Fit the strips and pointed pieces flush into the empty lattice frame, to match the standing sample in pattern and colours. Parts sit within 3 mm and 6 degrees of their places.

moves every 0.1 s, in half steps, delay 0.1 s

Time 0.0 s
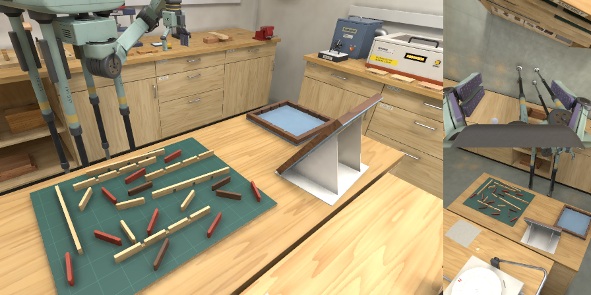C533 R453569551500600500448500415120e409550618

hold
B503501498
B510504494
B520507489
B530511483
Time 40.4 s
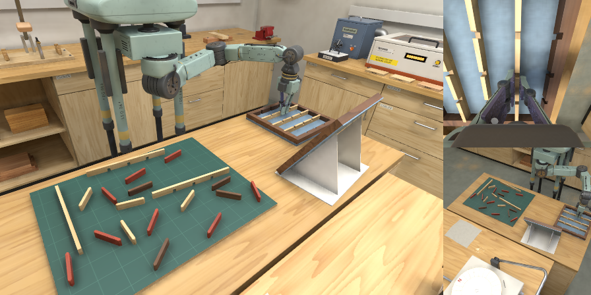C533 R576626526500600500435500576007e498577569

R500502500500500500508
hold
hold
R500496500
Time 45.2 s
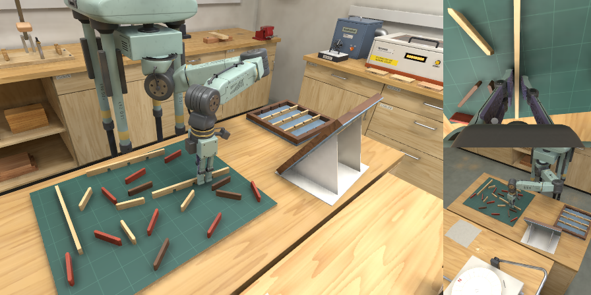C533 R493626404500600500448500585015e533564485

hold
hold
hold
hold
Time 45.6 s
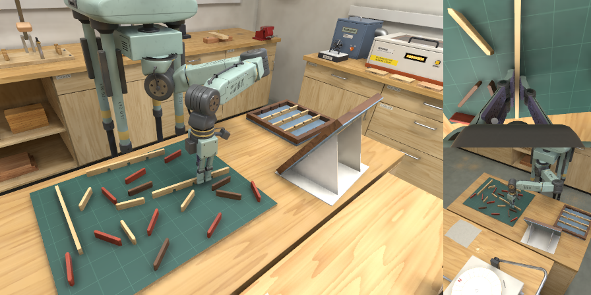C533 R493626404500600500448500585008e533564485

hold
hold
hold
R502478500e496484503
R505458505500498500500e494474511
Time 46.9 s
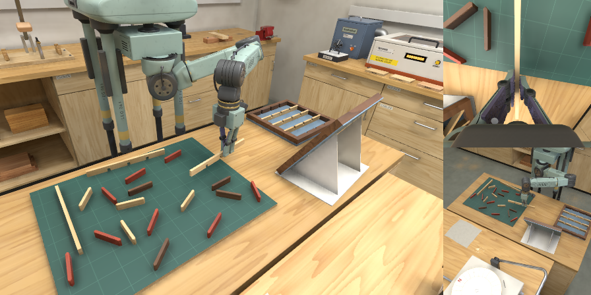C533 R512616428500600500422500563007e530559517

R570500589502464500500e465508592
R574500590502464500500e461508587
R574500588502464500500e460508579
R572500588502464500500e458508571
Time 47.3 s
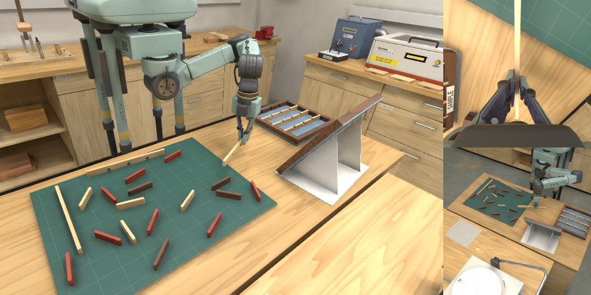C533 R527616448500600500408500540007e522562538

R572500590502464500500e457508565
R570500589500464500500e458506557
R571500586500464500500e462504548
R574502590502464498500e463506544
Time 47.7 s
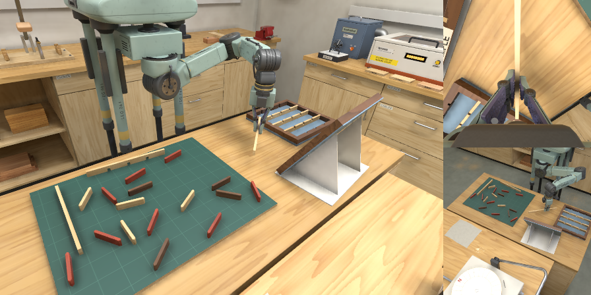C533 R542616467500600500401500515007e513564552

R571500586502466498500e470506534
R572500590502464500500e471504530
R572500590500464500500e476500523
R569500587500466498500e481502518
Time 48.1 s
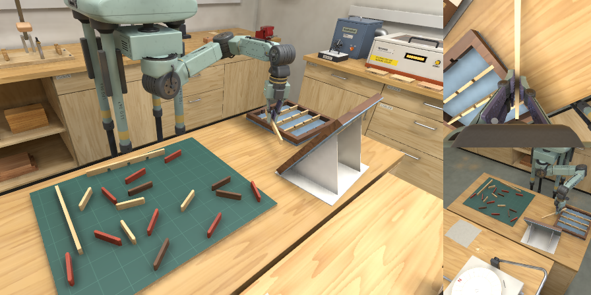C533 R557616486500600500401500488007e506565560

R571500586502464498500e488504512
R572500588502464500500e497504505
R572500588502464500500e500500500
R571502584502466498500e504502497
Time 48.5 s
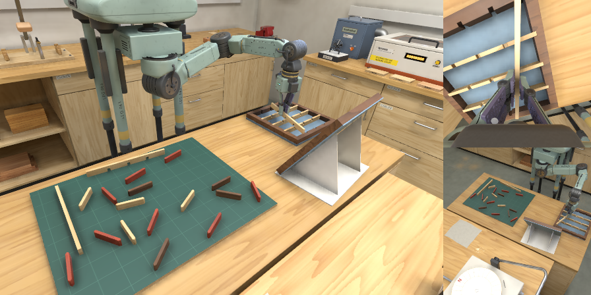C533 R572616505499600500407499463007e503566562

R571504584502466498500e507506495
R566508579500468498500e513508492
R547516556500476498500
R531520535502484498500
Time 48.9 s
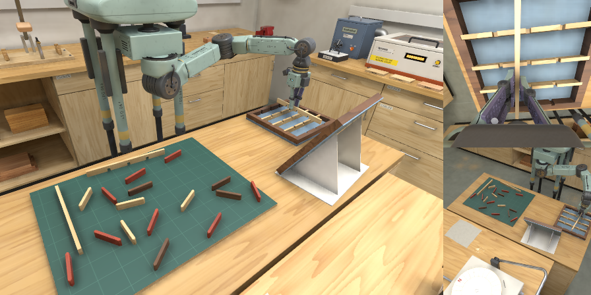C533 R586617523499600499419499441007e505567561

R515514513
R505506503
hold
hold
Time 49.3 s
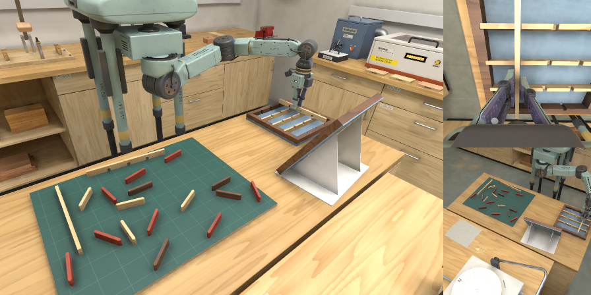C533 R590620528500600500423500436007e506569561

R500502498
R498506498
R498508500
hold
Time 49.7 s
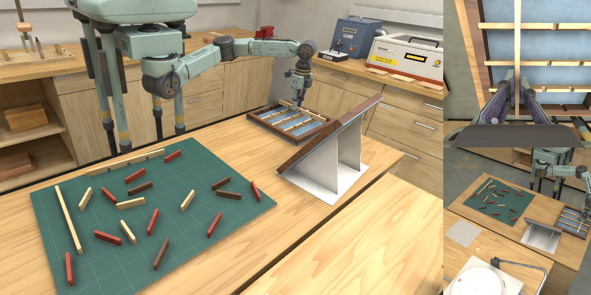C533 R590621528500600500423500436007e506569561

R502502502
hold
R500502500
R498502500
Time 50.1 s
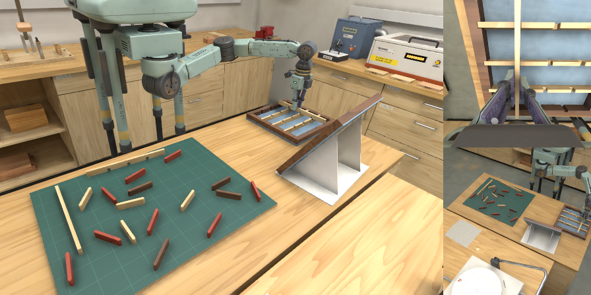C533 R590621528500600500424500436007e506570561

R498500498
R498500498500500502500
R500500498
R502500498
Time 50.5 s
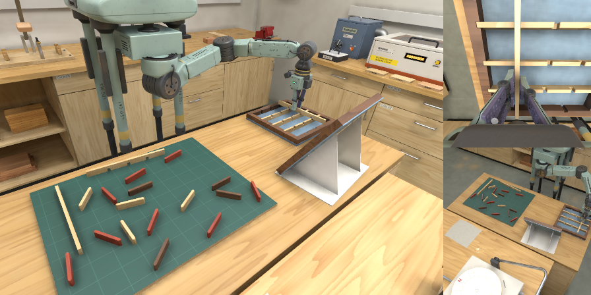C533 R590621528500600500423500436007e506570561

R502500500
R502502502
R500502502
R498500498
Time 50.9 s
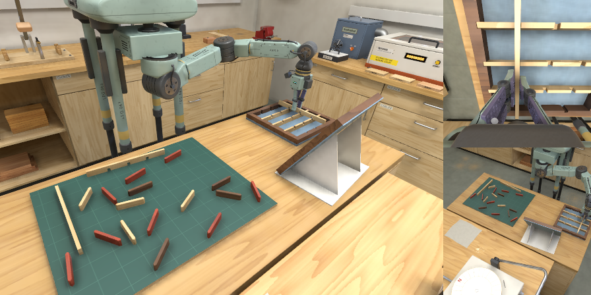C533 R590622528500600500423500436007e506570561

R498502498
R500502500
hold
hold
